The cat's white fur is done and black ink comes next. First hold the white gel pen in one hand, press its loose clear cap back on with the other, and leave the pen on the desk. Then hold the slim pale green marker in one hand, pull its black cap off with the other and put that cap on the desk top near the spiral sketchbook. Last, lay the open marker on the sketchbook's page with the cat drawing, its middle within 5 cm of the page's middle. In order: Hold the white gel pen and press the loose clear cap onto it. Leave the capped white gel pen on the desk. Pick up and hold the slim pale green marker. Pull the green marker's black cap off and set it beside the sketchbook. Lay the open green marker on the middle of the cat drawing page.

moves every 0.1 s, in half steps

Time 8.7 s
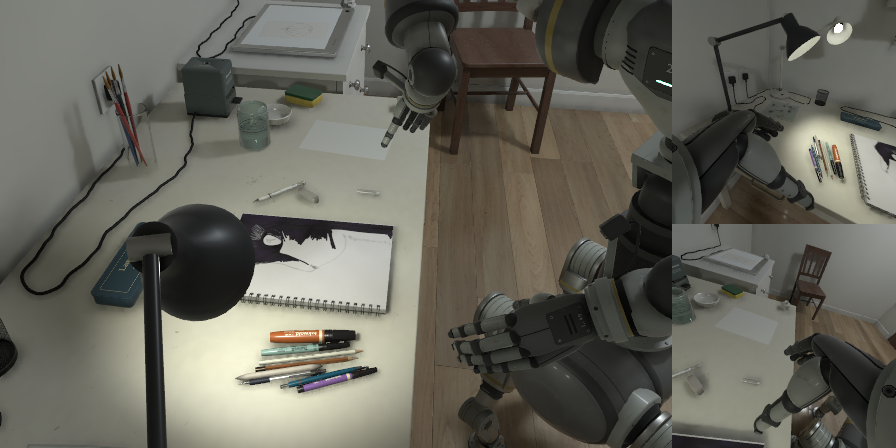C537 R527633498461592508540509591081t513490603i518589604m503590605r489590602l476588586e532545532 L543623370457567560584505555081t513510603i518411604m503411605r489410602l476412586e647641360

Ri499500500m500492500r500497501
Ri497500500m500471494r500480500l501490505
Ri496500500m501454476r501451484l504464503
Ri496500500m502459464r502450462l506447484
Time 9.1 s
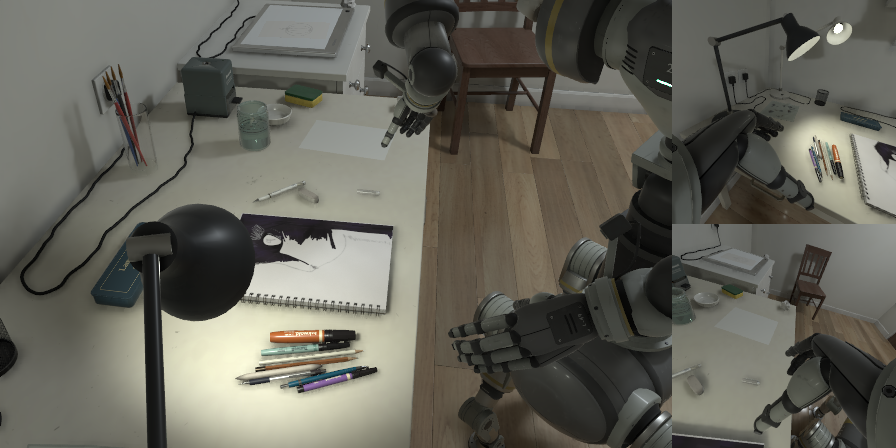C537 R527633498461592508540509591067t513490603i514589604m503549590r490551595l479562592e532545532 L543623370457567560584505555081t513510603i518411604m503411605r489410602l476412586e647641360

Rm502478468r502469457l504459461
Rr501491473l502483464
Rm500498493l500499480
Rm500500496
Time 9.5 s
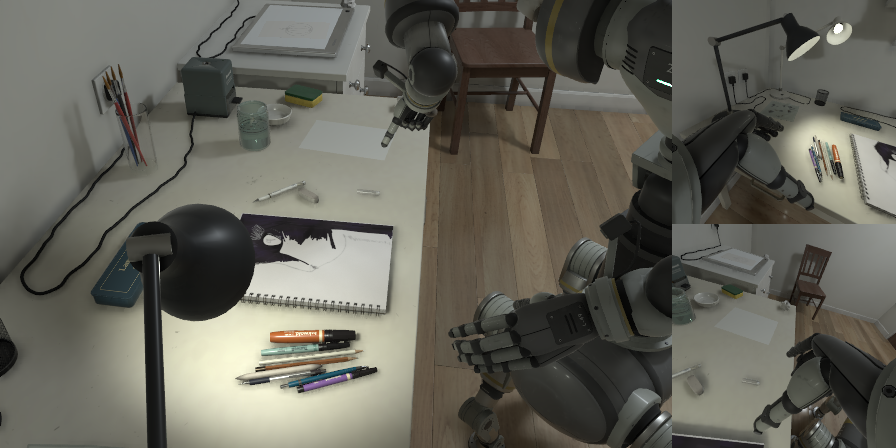C537 R527633498461592508540509591060t513489603i513589604m505536565r491533559l482532552e532545532 L543623370457567560584505555081t513510603i518411604m503411605r489410602l476412586e647641360

R500502500500502500500t500502501i500493502r500501496l500500497
R499504503496508501500t500506501i500490498
R497506503492518501500t500508500i500488493m500500499
R496510508486530503500t500510496i500490489
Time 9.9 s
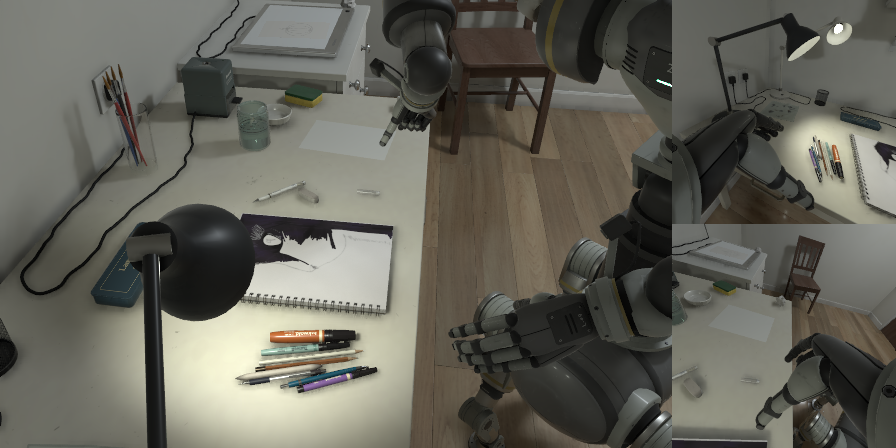C537 R526634498461592508549513586048t513495604i513575600m505537563r491534555l482532550e533546534 L543623370457567560584505555081t513510603i518411604m503411605r489410602l476412586e647641360

R497512510482540504500t500509494i500491489
R495514510480546503500i500491493
R495516510480548503500i501491497
R493516511480550503500t501498491i501495500
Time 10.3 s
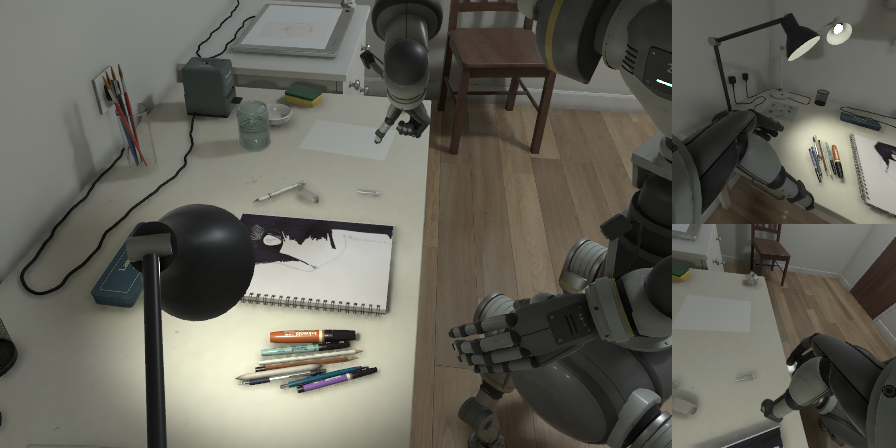C537 R525637500461592508574525562032t513505601i513564591m505537562r491534555l482532550e539551543 L543623370457567560584505555081t513510603i518411604m503411605r489410602l476412586e647641360

R493516511480550503500t499501489i500495500
R495516510480548503500t500506491i501496500
R496516512478548503500t500509494
R493514511479548505500t501510497i500498500
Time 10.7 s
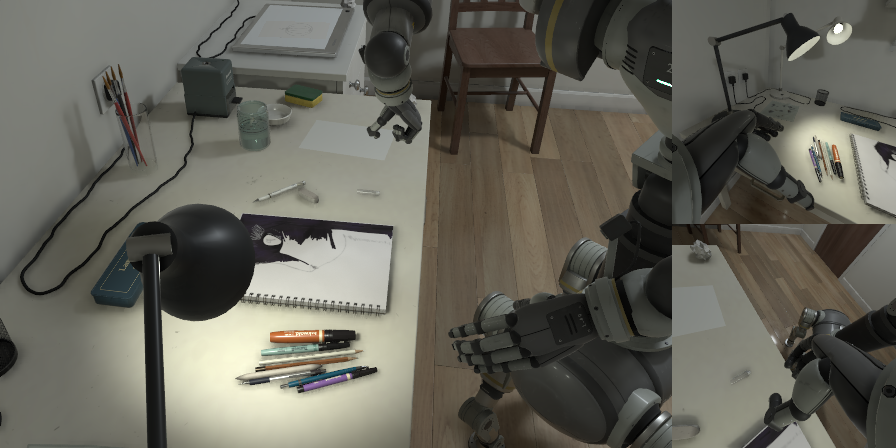C537 R524640503462592507590535527023t513512591i514559592m505537562r491534555l482532550e544547546 L543623370457567560584505555081t513510603i518411604m503411605r489410602l476412586e647641360

R493514511480548505500i500498500
R495516510480548503500t500503499i501493498m500500499r500500499l501501499
R494516513478548503500t500498500i500501500m501500500r500500501l501500500
R496516512478548503500t500501500i500502500m500500501r500500501
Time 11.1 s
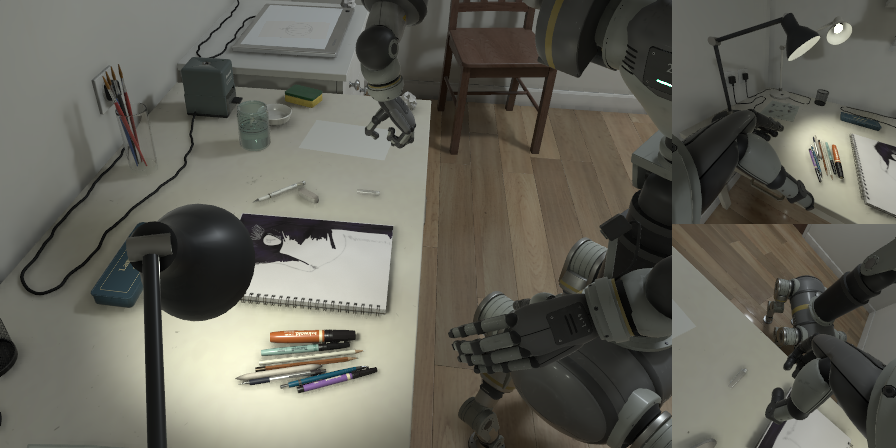C537 R523644505462592507592538488018t514516590i515557591m506537562r491534555l482533549e549543548 L543623370457567560584505555081t513510603i518411604m503411605r489410602l476412586e647641360

R493514511478548503500t500502500i499501500m500500501l500500501
R495516510480548503500t501508498i501493497m500500498r500500498l500500499
R493516511480548503500t500501500i500501500m500500499r500500499l500500501
R495516510478548503500t500501500m500500501
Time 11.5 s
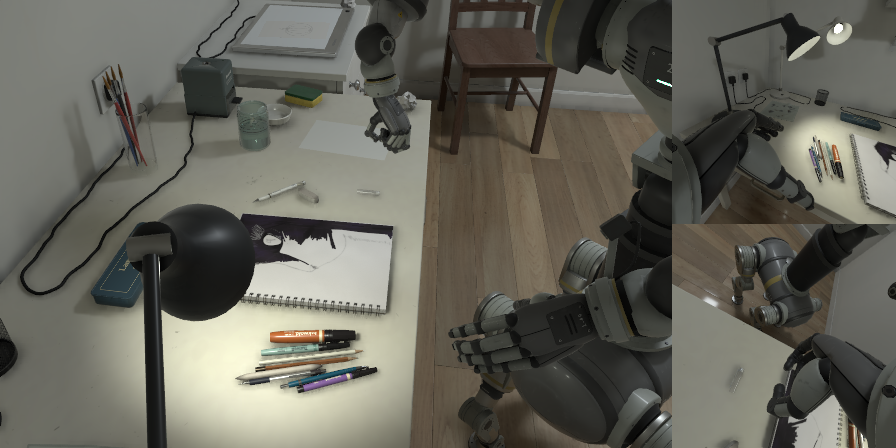C537 R521647507463593506580535451013t514521590i515556590m505537561r492534555l482533550e554541551 L543623370457567560584505555081t513510603i518411604m503411605r489410602l476412586e647641360

R495516510478548503500t500499501m500500501r500500501l500500501
R496516512480548503500
R496516512480548505500
R493516511479548505500
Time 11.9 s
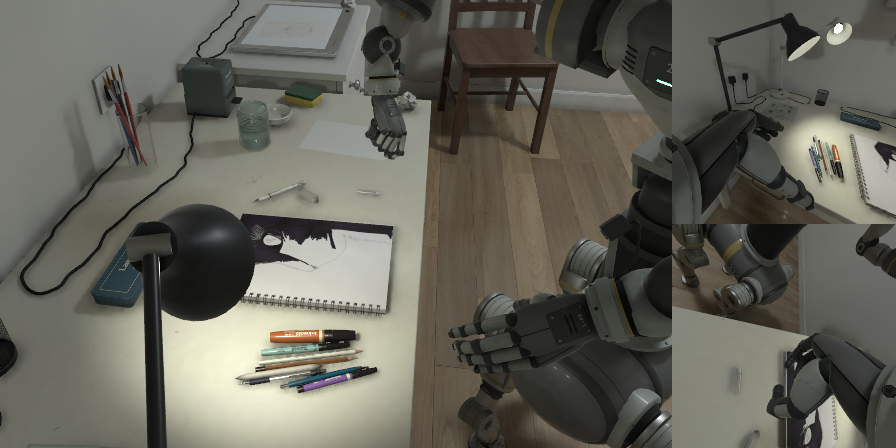C537 R520650509462592505555527421015t514520591i514559591m505537562r492534556l482533550e559542554 L543623370457567560584505555081t513510603i518411604m503411605r489410602l476412586e647641360

R493514511478548503500
R495516510478548503500
R496516512480548503500
R495516510480548503500
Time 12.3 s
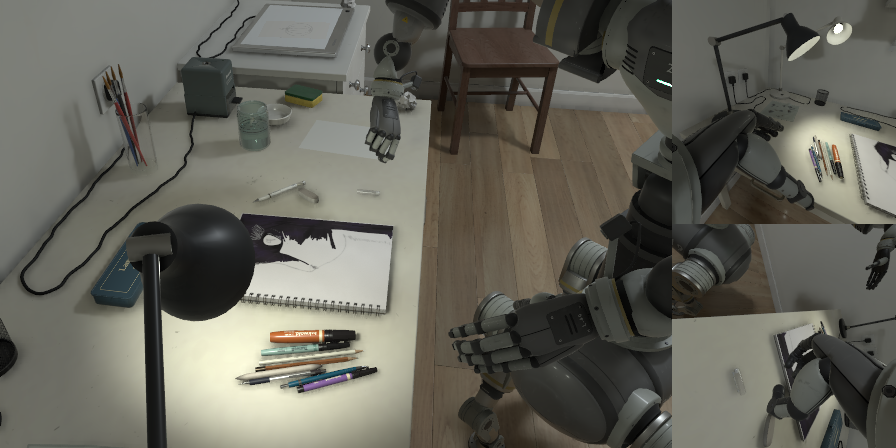C537 R519654512462592504523514404015t514520591i514559591m505537562r492534556l482533550e566547560 L543623370457567560584505555081t513510603i518411604m503411605r489410602l476412586e647641360

R495520510480548503500
R498528507482542504500
R499532504484534503500
R499530503490524501500
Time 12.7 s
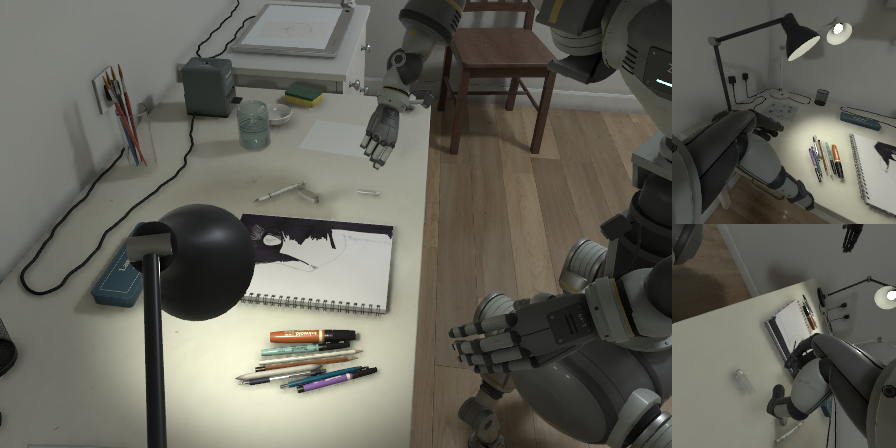C537 R518660513461592504494501400015t514520591i514559591m505537562r492534556l482533550e574557565 L543623370457567560584505555081t513510603i518411604m503411605r489410602l476412586e647641360

R499524503494514502500
R500514500
R500506500
hold
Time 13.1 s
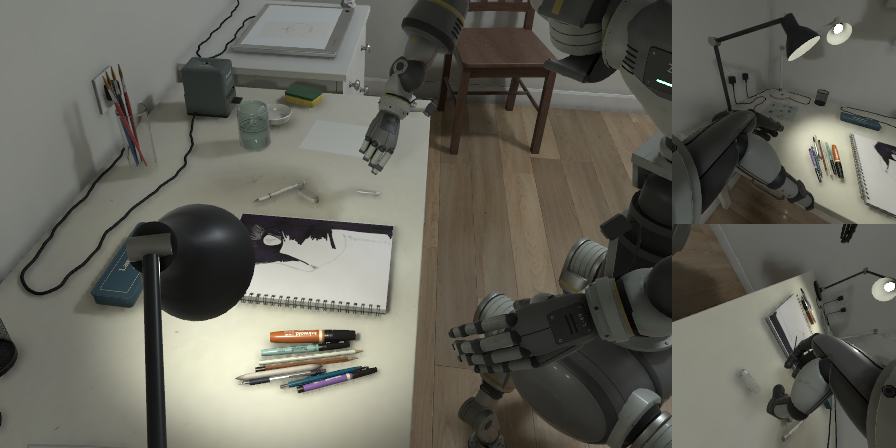C537 R518662513461592504490500401015t514520591i514559591m505537562r492534556l482533550e576562567 L543623370457567560584505555081t513510603i518411604m503411605r489410602l476412586e647641360

hold
R500508500
R498518501499502498500
R496532499499504498500
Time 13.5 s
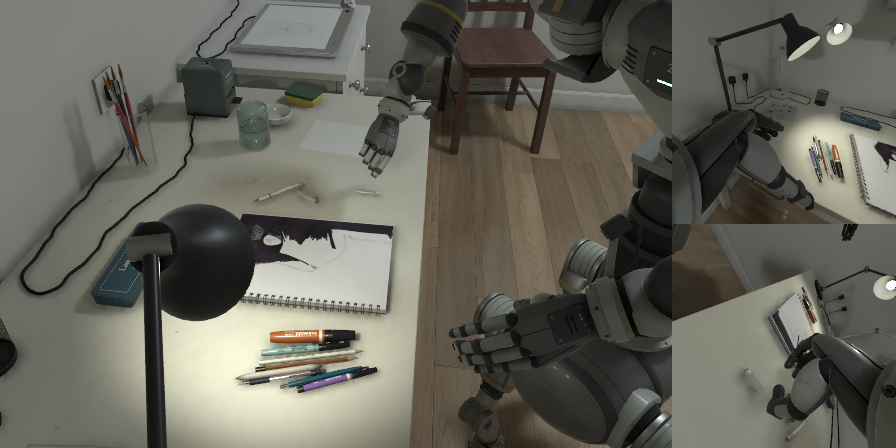C537 R518665513461592504489500401015t514520591i514559591m505537562r492534556l482533550e575564567 L543623370457567560584505555081t513510603i518411604m503411605r489410602l476412586e647641360

R494542500500504500500
R496542499500504500500
R497538499
R500532500
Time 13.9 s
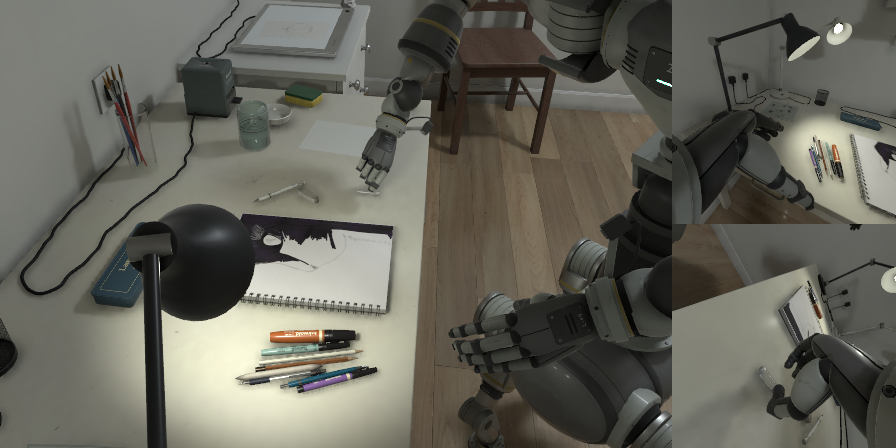C537 R517674513461592505487500401015t514520591i514559591m505537562r492534556l482533550e573572567 L543623370457567560584505555081t513510603i518411604m503411605r489410602l476412586e647641360

R500524500
R500514500
R500508500
R500504500
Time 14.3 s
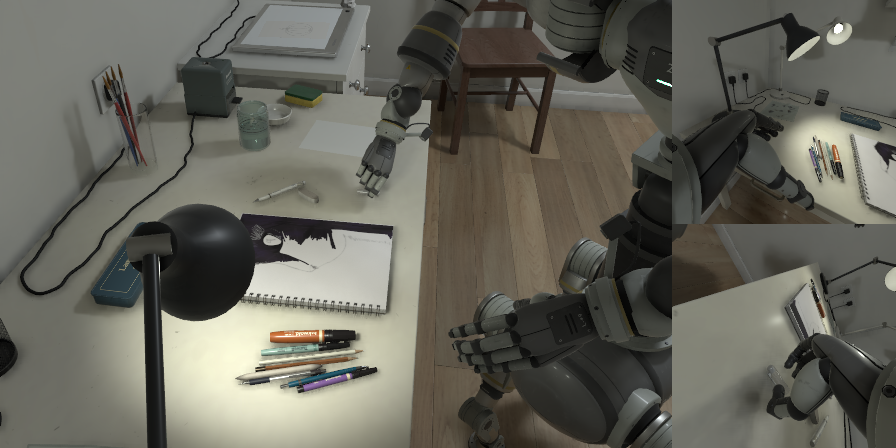C537 R517677513461592505487500401015t514520591i514559591m505537562r492534556l482533550e573575567 L543623370457567560584505555081t513510603i518411604m503411605r489410602l476412586e647641360

hold
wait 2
R500504500
R500510500
R500512500
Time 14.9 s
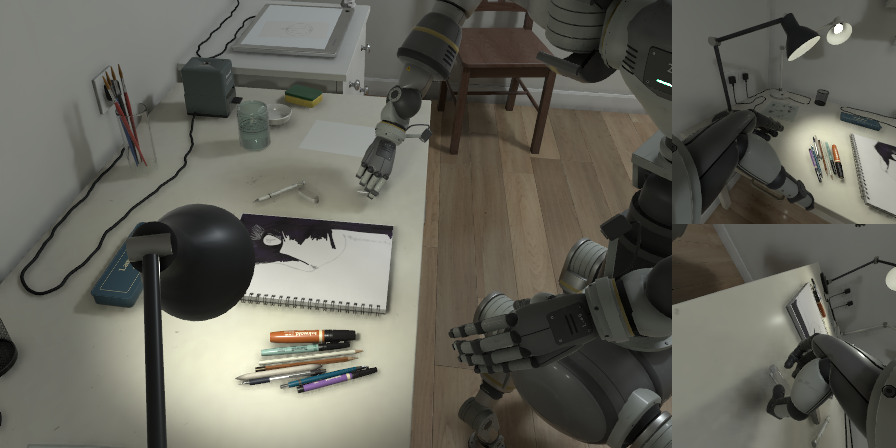C537 R517678513462592505487500401015t514520591i514559591m505537562r492534556l482533550e573576566 L543623370457567560584505555081t513510603i518411604m503411605r489410602l476412586e647641360

R500512500
R500512500
R500510500
R500500500i500500501
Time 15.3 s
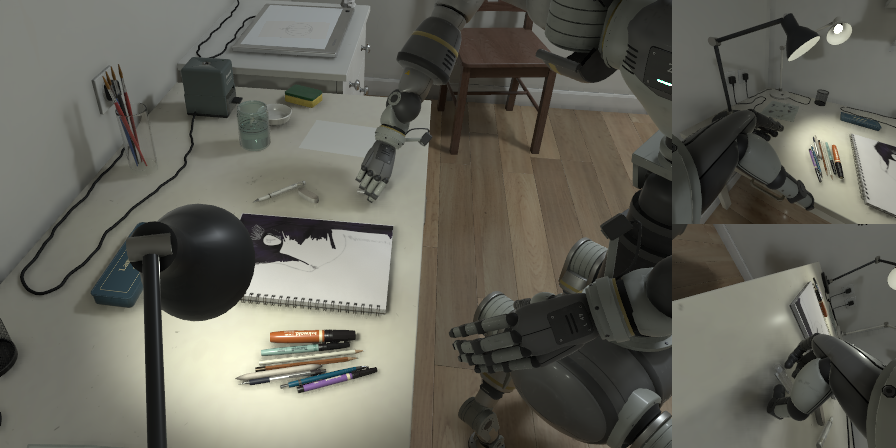C537 R517679513461592505487500401014t514521590i514559590m505537562r492534556l482533550e573578566 L544623370457567560584505555081t513510603i518411604m503411605r489410602l476412586e647641360

hold
R500500500
hold
hold
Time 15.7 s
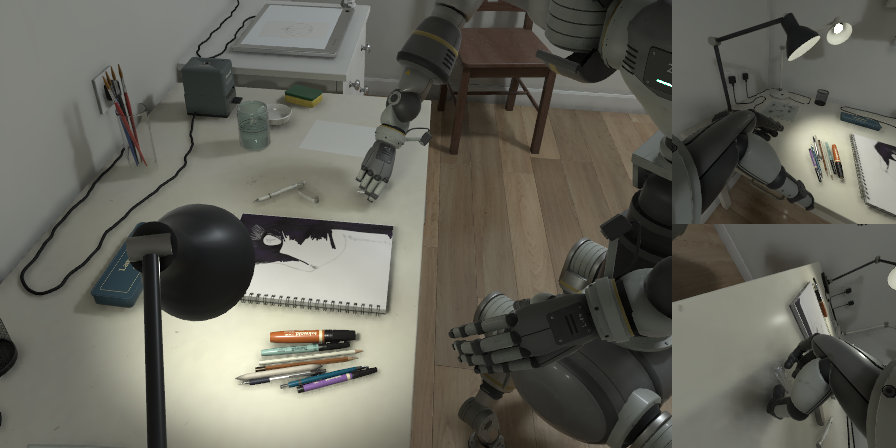C537 R517679513461592505487500401015t514520591i514558591m505537562r492534556l482533550e573578566 L543623370457567560584505555081t513510603i518411604m503411605r489410602l476412586e647641360

hold
R501504502t500501500i500499501
Rt500505500i500495500
Rt501505500
Ri501495500
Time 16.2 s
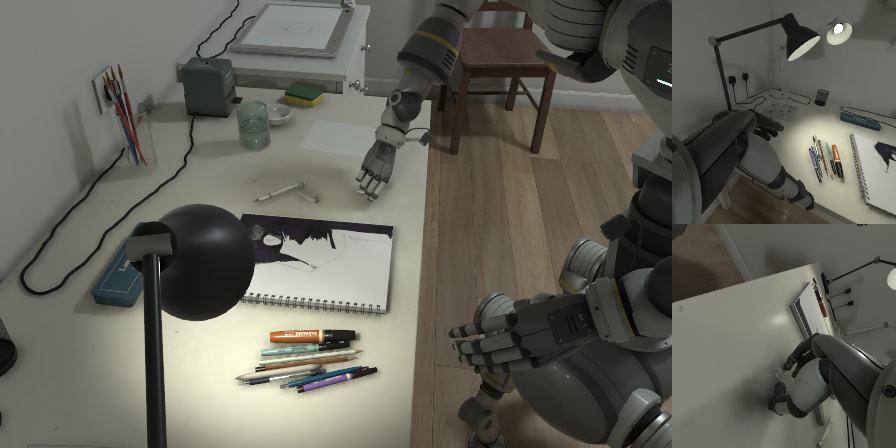C537 R517679513461592505487500401009t514524590i515555591m505537562r492534556l482533550e573578566 L543623370457567560584505555081t513510603i518411604m503411605r489410602l476412586e647641360

Ri501495500
Rt500501500
R500504500t500502500i500496501
Rt500503500i500496501
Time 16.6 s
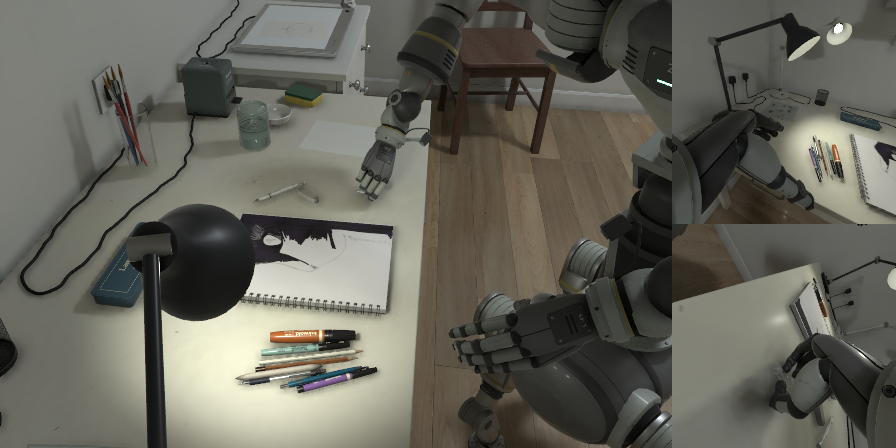C537 R517679513461592505487500401005t514526590i515550591m505537562r492534556l482533550e573578566 L544623370457567560584505555081t513510603i518411604m503411605r489410602l476412586e647641360

Ri500496501
Rt500501500i500496500
Rt501503498i501497498m500500499r500500499l500500499
Ri501497498m500500498r500500498l500500498
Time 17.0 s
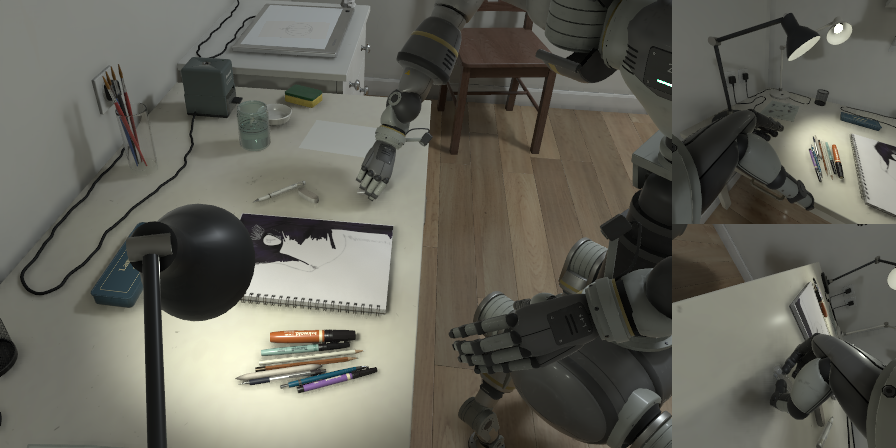C537 R517679513461592505487500401003t514527590i516548591m505537562r492534555l482533550e573578566 L543623370457567560584505555081t513510603i518411604m503411605r489410602l476412586e647641360

Rt501506498i501495498m500500498l501500498
Rt501506498m500500498r500500498l501501498
Rt501507498i501494498m500500498r500501498
Rt501507497i501493497m500500498l500501498
Rt501508497i501492497m500500498r500501498
R501506502t501509496
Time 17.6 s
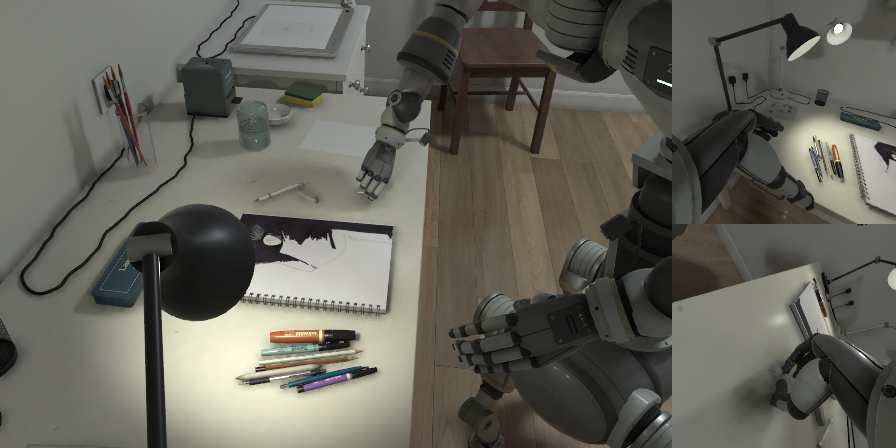C537 R517679513461592505487500401002t514528590i515548591m506537558r492534552l482534547e572578566 L544623370457567560584505555081t513510603i518411604m503411605r489410602l476412586e647641360

R501508502t502510496i502491496m500500499l500500499
hold
Rt502511495i502490495m500500499r500500499
hold
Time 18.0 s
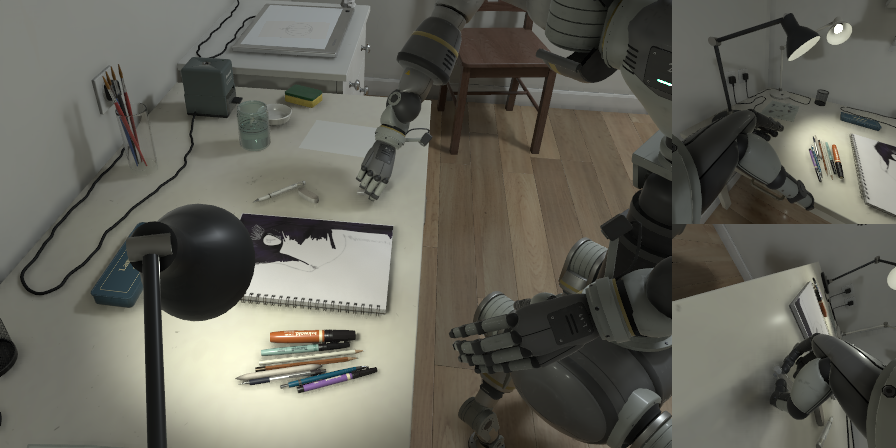C537 R517679513461592505487500401002t515528590i517548590m506537557r492535551l482534546e573578566 L544623370457567560584505555081t513510603i518411604m503411605r489410602l476412586e647641360

Rt501513494i500489495m500500499l500500499
hold
Rt502514493m500501499r500501499
Rt502515492i499489495
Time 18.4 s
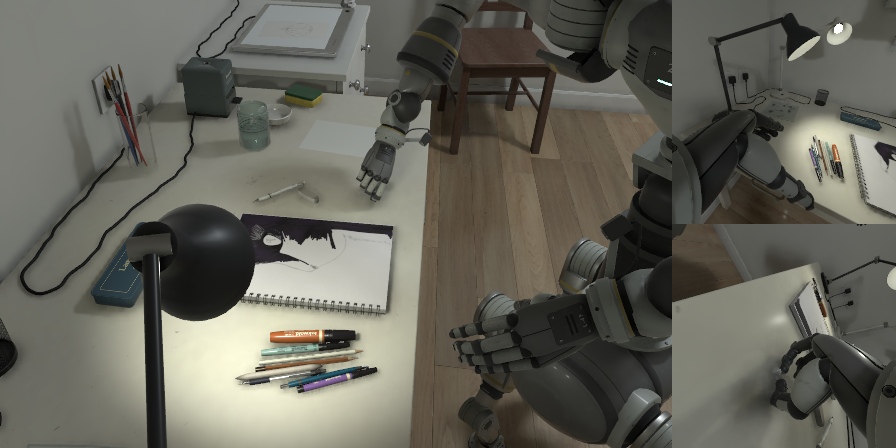C537 R517679513461592505487500401002t514528590i518547590m506537556r492535550l482534545e572578566 L544623370457567560584505555081t513510603i518411604m503411605r489410602l476412586e647641360

Li499500500m500506500r500501500
Rt503516491i500488494m500500499r500500499l500501499 Li498500500m500528495r500517501l501507503
Li496500500m501547477r501544490l503531505
Rt504517490i501486493m500500499r500500499 Li496500500m502542464r502552464l505551488
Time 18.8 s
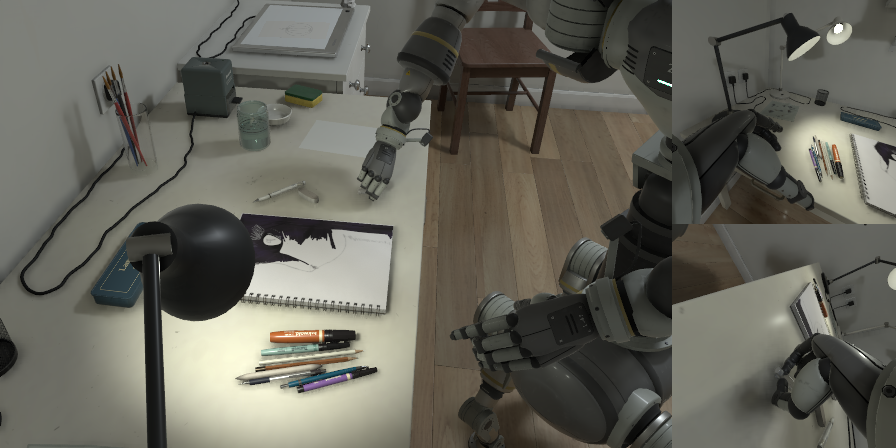C537 R517679513462592505487500401000t513529589i516546590m506537555r492535549l481535544e573578566 L544623370457567560584505555067t513510603i515411604m503451591r490444598l479434591e647641360

Rt505517490m500500499r500501499 Lm502522467r502535457l505545464
Rt505518490i503486493m500500499l501500499 Lr501512469l501523463
Lm500503493l502503477
Lm500501496r500500495l501499493
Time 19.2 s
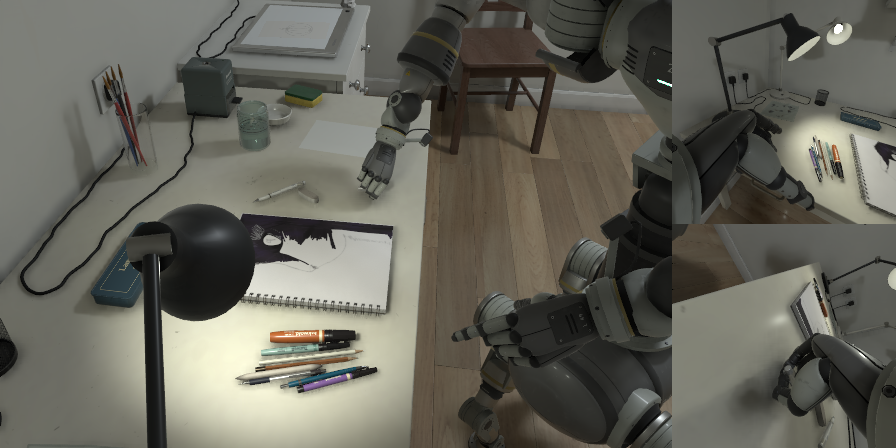C537 R517680513462592505487500401000t515534588i517542589m506538553r492536548l482535543e573578566 L544623370457567560584505555060t513511603i513412604m505464565r491467559l482468552e647641360

Rt502514492i503487492m500500499r499500499 Lt500498501i500502501r500499496l500499497
R496498501t502515492 L497504503499500498500t500495501i500505501
R496490501 L497510510497500497500t500492501i500508498
R497476497500502500500i503487491 L493518517494502496500t500491497i500510493
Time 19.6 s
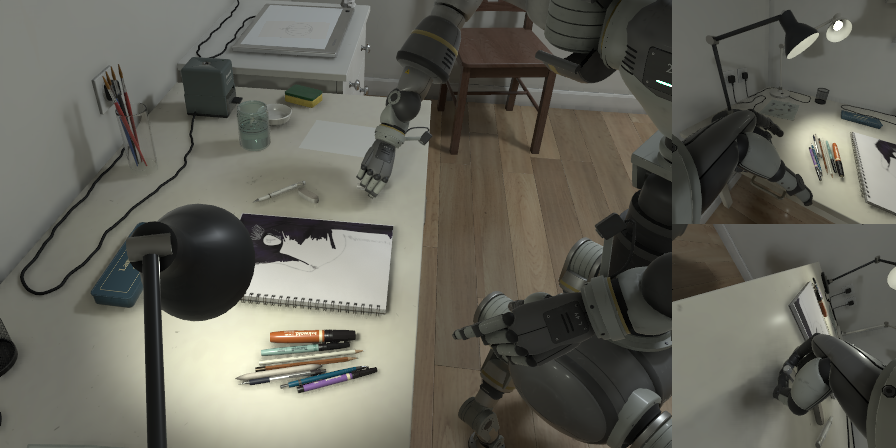C537 R517678513462592505487500401000t515535589i516542590m506538552r491536547l482535543e572577566 L543625372458569559584505555050t513505604i513421604m505464563r491466555l482467550e647641360

R496464489500504500500t502511494i502490494r500501499l500501499 L493524522492502496500t500490494i500510489
R494462470500512500500t501507496i501492496 L491528524492502494500t500493494i500509489
R488466447499520498500t501508496 L492530526491502493500i500509493
R485472425499528496500i501492495 L490530527491502493500i501509497
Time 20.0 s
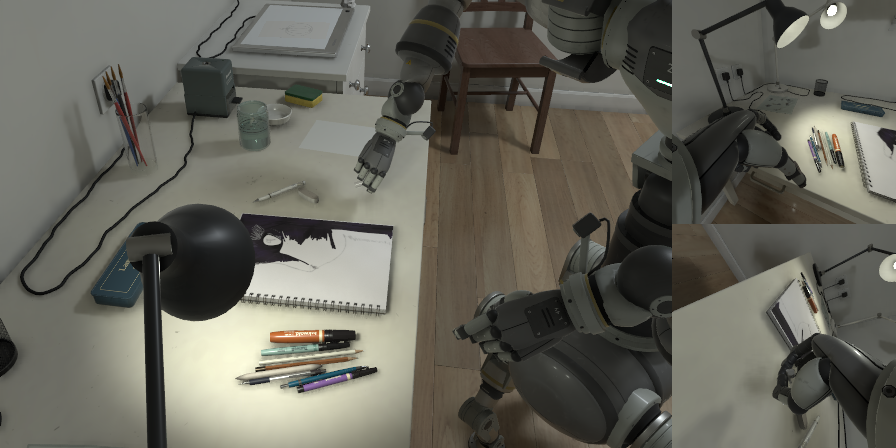C537 R515670505463593509476500403000t515534590i517541591m506537552r491537547l482536542e569571565 L541631377462574555585505553030t513491607i513434592m505464563r491466555l482467550e645643362

R483478408499534496500t501511494i501491494 L490530527492504494500t499505490i501509499
R484482404499536496500t502513492i502489492l500499501 L492528526492504494500t499500489i501505500
R491490437499524498500t502515490i502487490r500499500 L495518516t500495491i500503500
R497496478t503516489i503486489 Lt501492494
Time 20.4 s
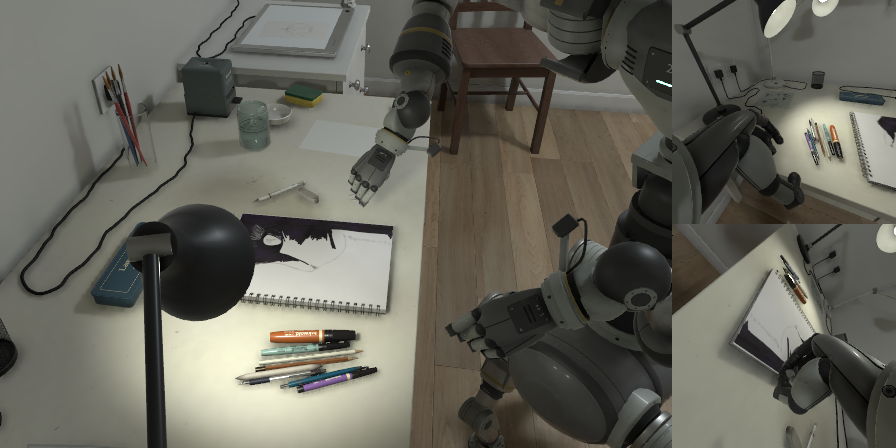C537 R513667490468593515456500410000t514535590i516541591m506537552r491536547l481535543e557574560 L540635381465578552586504551026t513491592i514441592m505464563r491466555l482467550e643644364

R500498500500502500500t503517488i503485488 Lt501490497
Rt503515490i503487490 L500500500t500493500i500502500
Rt502511494i502491494r500501500l500501500 Lt500496499i501507498m500500498r500500499l501500499
R500500500t501509495i501493495 L500500500t500501500i500500499m500500499r500501500l501500500
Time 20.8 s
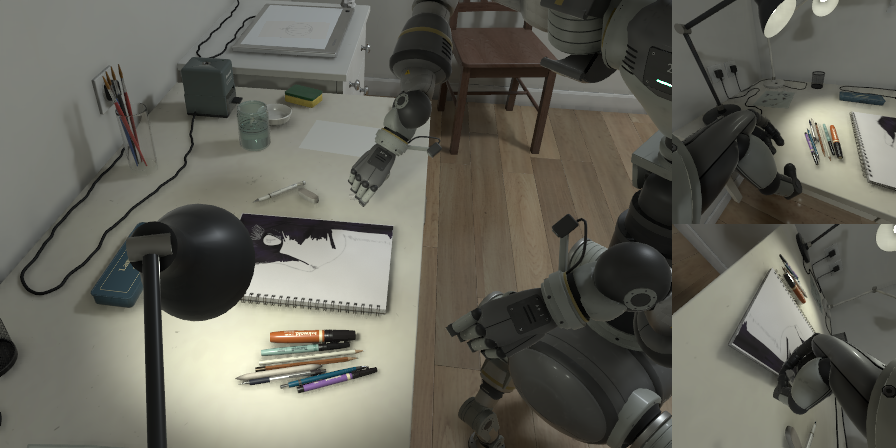C537 R513667490468593515456500410000t514535590i516542591m506537552r491536547l481535543e556574560 L540635381465578552586504551016t513483590i515445591m505464562r491466555l482467550e643644364

Ri502492495 Lt501499499i500498500
R499500496500502500500l501500500 L500500500t501497500m500500501
R499502492500504500500t502511493i502490493 L499504503
R498502482502506499500t502509495i502492495 L498506507497500499500r500499500
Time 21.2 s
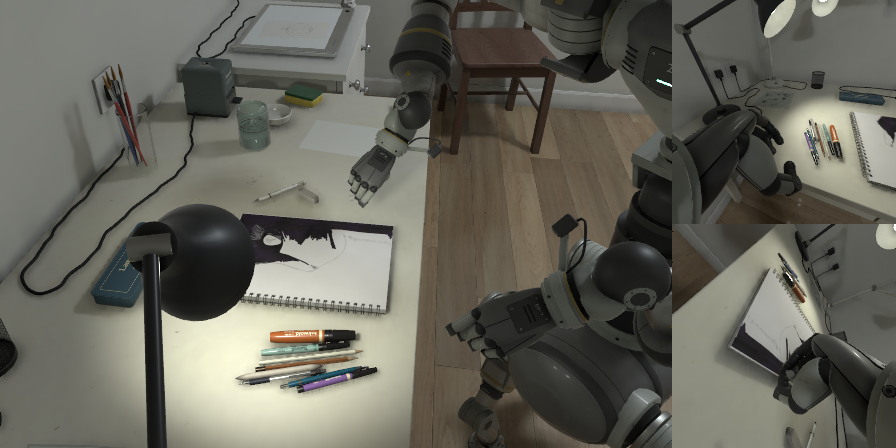C537 R513667489468593516454500411000t514535591i516542591m506537552r491537547l482536543e556574559 L540636381465578552586504551015t514480590i514441591m505464562r492467556l482467550e643644364

R495502472503510501500 L497510510497502497500
R493504460503514501500 L496512512497502497500
R493506449503518501500 L494518515494502496500
R491506444505522502500 L493520517494502496500
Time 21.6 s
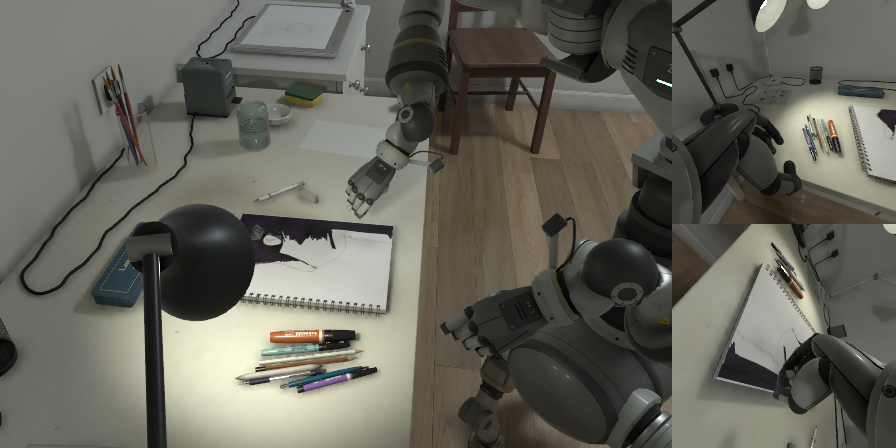C537 R511668480470593521444501417000t514535591i516542591m506537552r491537547l482536543e547577554 L539639384468581550587504549015t514480590i514441591m505464562r492466556l482467550e642644365

R490506440506524504500 L493520517494502496500
R491506437506524504500 L494520519494502496500
R492506439505522502500 L494520519494502496500
R490506440505522502500 L494522519494502494500
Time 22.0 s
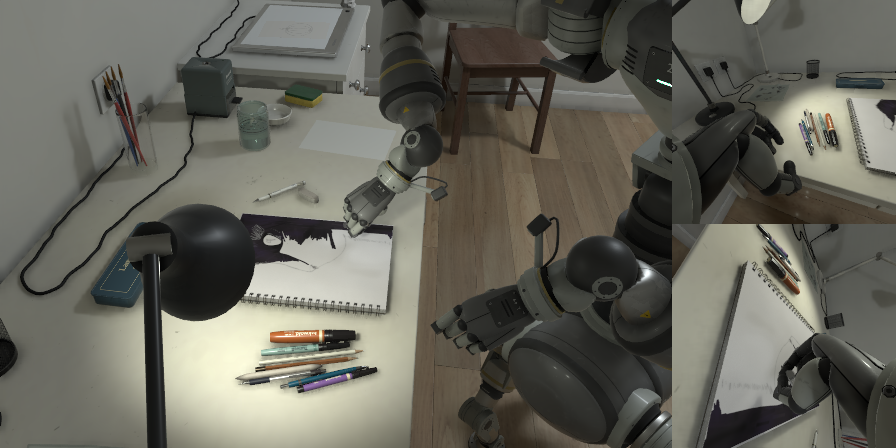C537 R509669467472591530431502428000t514535591i516542591m506537552r491537547l482536543e532583539 L538643388472584547588503548015t514480590i514441591m505464562r492466556l482467550e640645367

R489506438506522504500 L494522519492502494500
R491506437506524506500e448524412 L494520519492502496500
R491506437506524506500e455522408 L494520519494502496500
R490506440505522507500e465522411 L494522519494502496500
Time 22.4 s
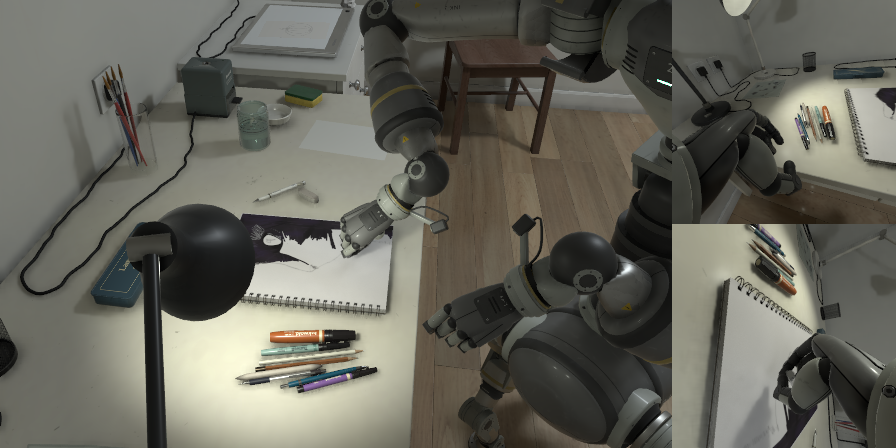C537 R507670454474589538419502441000t514535591i516542591m506537552r491537547l482536543e522589521 L537648392475587543588502547015t514480590i514441591m505464562r492466556l482467550e638646369

R491506442504522505500 L494522519494502496500
R492508446506520504500 L495522521494502496500
R492510452506516504500 L494520519494502494500
R494512464504512505500 L494520519494502494500
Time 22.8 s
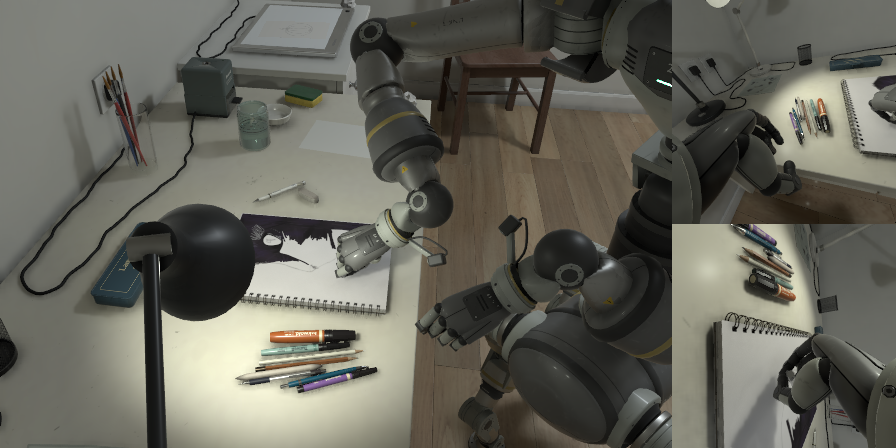C537 R505672443477586545412501453000t514535591i516542591m506537552r491537547l482536543e517594504 L536653396479590539589501545015t514480590i514441591m505464562r492466556l482467550e636647372

R496514476501508504500 L494518519494502496500
R499514485501504502500 L495518516495502498500
R500512494 L494516513495500498500
R499510498 L495512510497500497500
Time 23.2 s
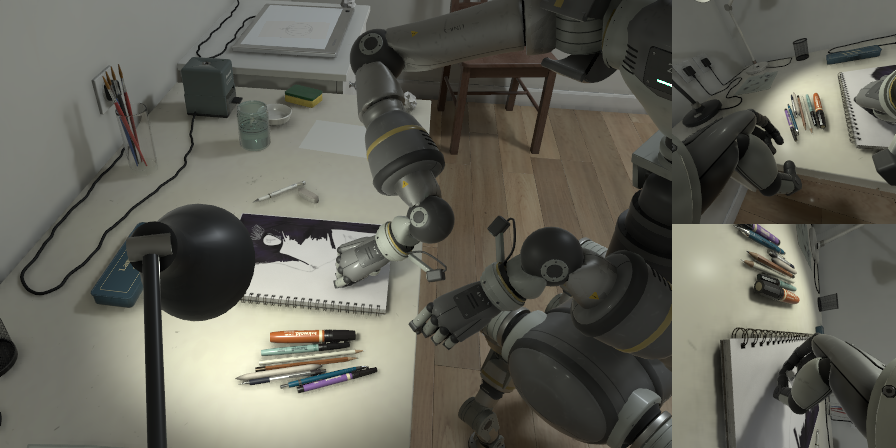C537 R505675441477586546411500455000t514535591i516542591m506537552r491537547l482536543e517597498 L534656399482592536590501544015t514480590i514441591m505464562r492466556l482467550e634647374

R498508501500500500500 L497506510
L499504504
Ri502491494 L501502502499500498500
L500502500
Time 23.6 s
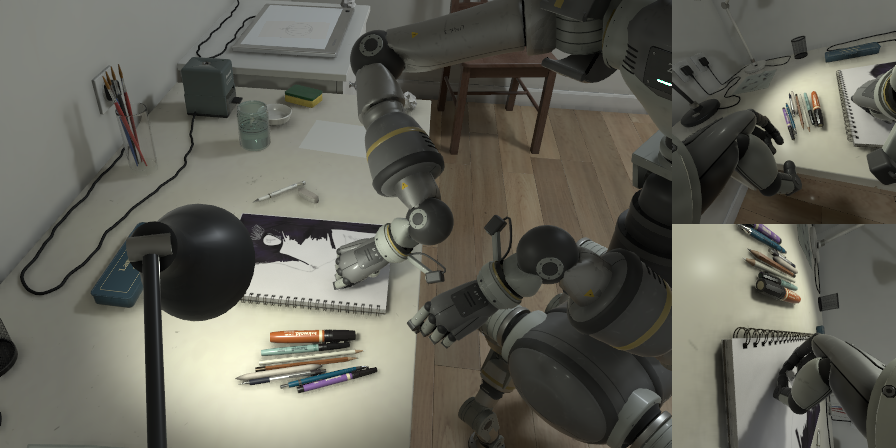C537 R505676441477586546410500455000t514535591i516542591m506537552r491537547l482536543e517597498 L534657400483592535590500544015t514480590i514441591m505464562r492466556l482467550e634647375

Rt502510494
Rt502512493i502489492
Rt502509494i502491494m500500501r500499500
Rt501500498i500502498m500499504r500500502l501499503
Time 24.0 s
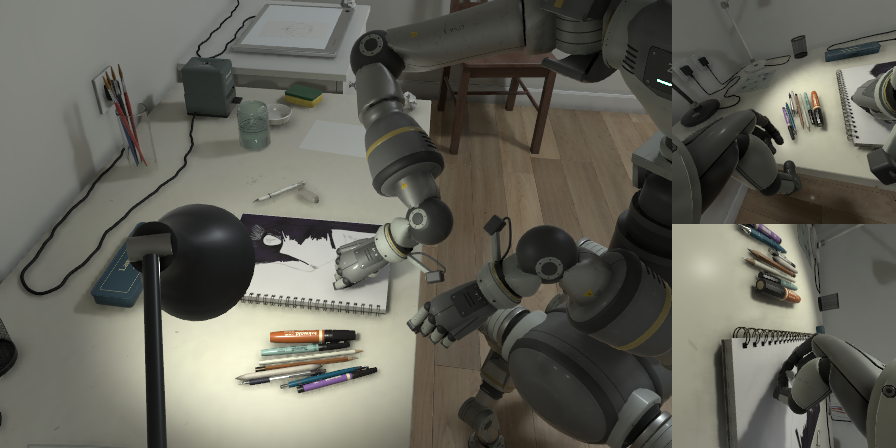C537 R505676441477586546410500455000t514534590i516542591m506537553r491536547l482535543e517597498 L534657400483592535590500544015t514480590i514441591m505464562r492466556l482467550e633647375

Rt500489500i498515500m500499508r500497505l501498505
Rt499484501i497519501m500499505r500498504l501498506
Rt499485501m500500504r500499503
Rt499488501i499509500m499501505r500500502l500499502
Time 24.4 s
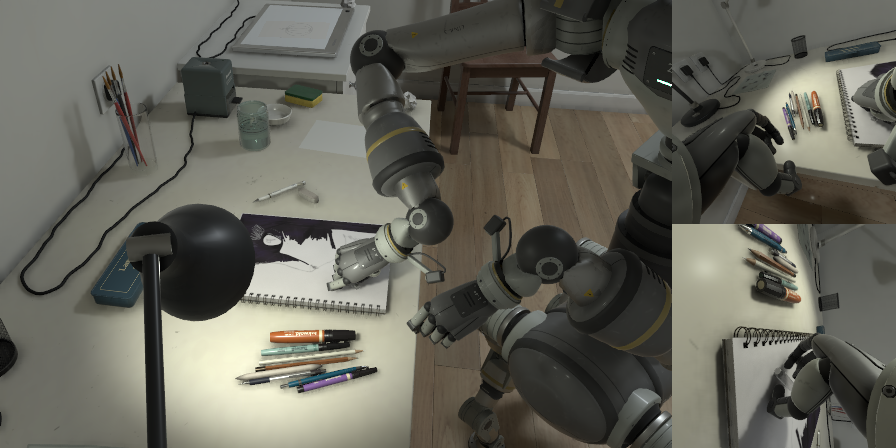C537 R505676441477586546411500455016t514519591i514560592m506536560r492534552l483533549e517597498 L534657400483592535590500544015t514480590i514441591m505464562r492466556l482467550e634647375

Rt500496500m500500504l500500501
Rt500500499i500502500m500500502r500500502l500500501
Ri500499500
Rt500501500r500500502
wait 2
R500492500t500503500i500497500
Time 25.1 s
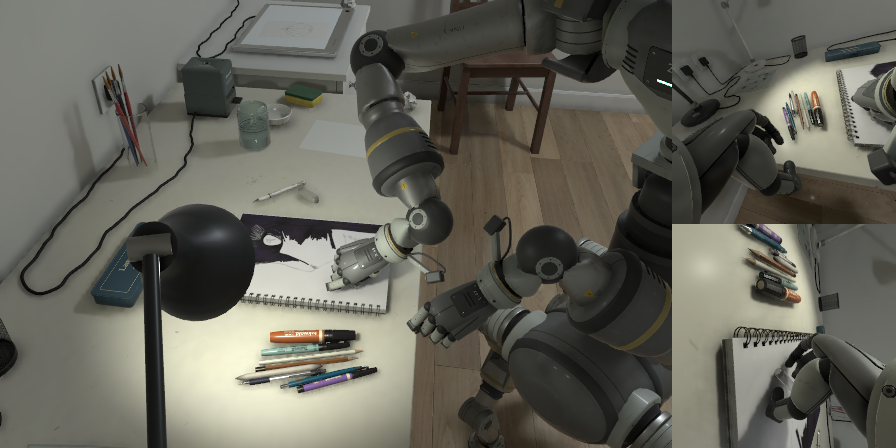C537 R505676441477586546411500455019t514518591i514561591m505536563r492534555l482533550e517597498 L534657400483592535590500544015t514480590i514441591m505464562r492466556l482467550e633647375

R500482500t500502499i500498499
R500468500500502500500t500508498i501492498m500500498r500500498l500500499
R499456504t500501500i500498500m500500499r500499500l500499500e495474510
R495450516495506504500t500502500i500497500l500500499e496470527
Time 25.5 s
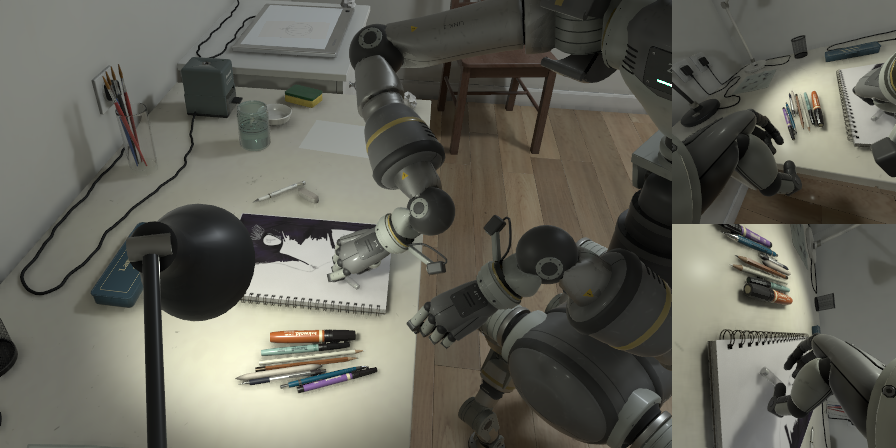C537 R505669441477586546410500456010t514523590i515555590m505536561r492534554l482533550e516594500 L534657400483592535590500544015t514480590i514441591m505464562r492466556l482467550e634647375

R488452534488514508500t501508498i501492497m500500498r500500499l500500498e503474546
R478464558479524514500t500499501i500501501m500500501r500501500l500500501e513482568 L498498505
R469474574470532519500t500497501l500500501e521486584 L493496511500498500500
R466482586466536518500r500500501e529488590 L483494525500496500500e477496502
